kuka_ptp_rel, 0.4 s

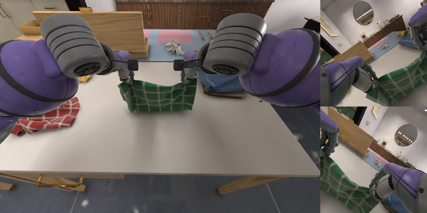R joints 102 42 -64 129 40 -94 70, 515 -86 987, 19 4 -98, 98 6 19, 0, tips 16 43 122, 22 55 125, 4 54 124, -12 51 121. L joints 91 41 -52 130 37 -99 63, 513 103 988, 19 -4 -98, -98 4 -19, 0, tips 18 -45 122, 22 -58 125, 4 -57 124, -12 -54 122. Torso joints 374. Base. Head 0 50. Camera 180 0 1249, 64 0 -77, 0 -100 0

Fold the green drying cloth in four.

R: PTP_REL {A1 0.68, A2 -0.43, A3 0.38, A4 -0.14, A5 -0.36, A6 -0.74, A7 0.11}
L: PTP_REL {A1 0.56, A2 -0.06, A3 0.80, A4 -0.48, A5 0.48, A6 0.59, A7 -0.72}
